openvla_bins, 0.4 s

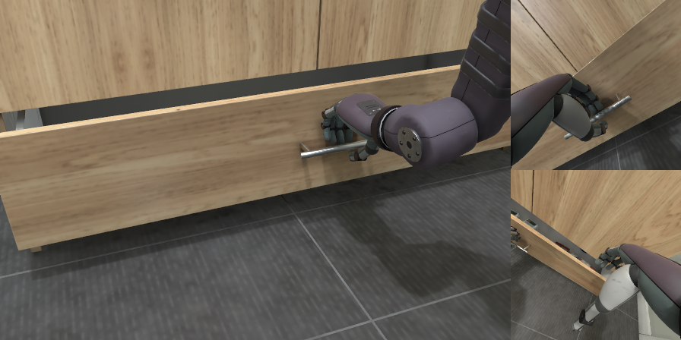R 486 -283 727, 1 86 51, -34 -47 81, 114, tips 15 -24 137, 21 109 141, 4 109 141, -13 110 136, -28 111 118. L 165 -43 861, -18 45 88, 29 87 -39, 20, tips 15 -24 140, 21 -61 140, 4 -57 140, -12 -59 136, -27 -61 121. Camera 476, -1 -86 -51

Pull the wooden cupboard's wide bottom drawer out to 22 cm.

128 128 128 128 128 128 255 128 128 128 128 128 128 128 128 128 128 128 128 128 128 128 128 128 128 128 128 128 14 128 123 128 128 133 128 128 133 128 128 133 128 128 133 128
